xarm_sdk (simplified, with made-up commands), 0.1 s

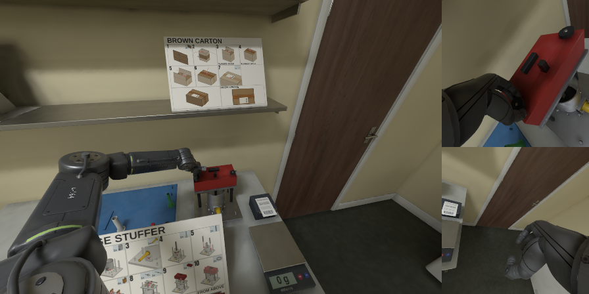R 493 -269 508, 0 0 -100, 100 0 0, 17, tips 14 19 90, 14 60 91, 5 37 63, -9 34 55, -18 33 50. L 571 438 253, -2 0 -100, -93 -38 2, 21, tips 14 -22 104, 20 -55 105, 5 -57 105, -8 -34 54, -18 -32 49. Base. Head 30 31. Camera 131 45 784, 74 43 -52, 50 -87 0
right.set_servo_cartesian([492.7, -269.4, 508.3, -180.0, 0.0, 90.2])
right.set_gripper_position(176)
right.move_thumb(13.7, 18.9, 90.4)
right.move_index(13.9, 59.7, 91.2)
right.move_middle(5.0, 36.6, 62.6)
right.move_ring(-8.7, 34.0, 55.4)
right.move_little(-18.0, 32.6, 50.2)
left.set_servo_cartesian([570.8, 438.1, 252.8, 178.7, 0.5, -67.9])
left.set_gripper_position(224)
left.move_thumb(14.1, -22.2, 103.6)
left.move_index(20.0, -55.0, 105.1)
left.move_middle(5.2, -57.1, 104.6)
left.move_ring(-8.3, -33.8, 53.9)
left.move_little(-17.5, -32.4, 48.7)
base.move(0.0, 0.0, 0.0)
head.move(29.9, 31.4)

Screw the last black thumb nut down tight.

right.set_servo_cartesian([493.0, -269.3, 508.5, -179.9, 0.0, 90.1])
right.set_gripper_position(173)
right.move_thumb(13.7, 18.8, 90.5)
right.move_index(13.9, 59.8, 91.3)
right.move_middle(5.0, 36.7, 62.9)
right.move_ring(-8.7, 34.1, 56.0)
right.move_little(-17.8, 32.6, 50.6)
left.set_servo_cartesian([571.2, 440.3, 253.9, 179.5, -0.2, -98.4])
left.set_gripper_position(66)
left.move_thumb(13.1, -37.1, 99.6)
left.move_index(19.0, -45.0, 102.1)
left.move_middle(5.2, -49.1, 101.6)
left.move_ring(-8.3, -33.8, 51.9)
left.move_little(-16.5, -32.4, 46.7)
base.move(-0.1, 0.0, 0.0)
head.move(29.8, 31.4)
